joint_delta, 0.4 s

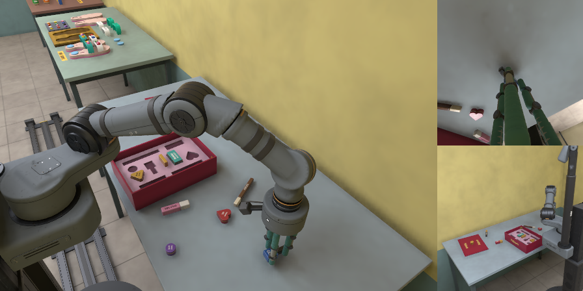R joints -21 71 60 63 -19 68 -71, 513 -315 40, 0 0 -100, 3 -100 0, 37. Torso joints 720. Base. Camera 152 -615 755, 41 66 -63, 85 -53 0

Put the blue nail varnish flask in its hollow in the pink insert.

R352624375637504487625494 B500500500
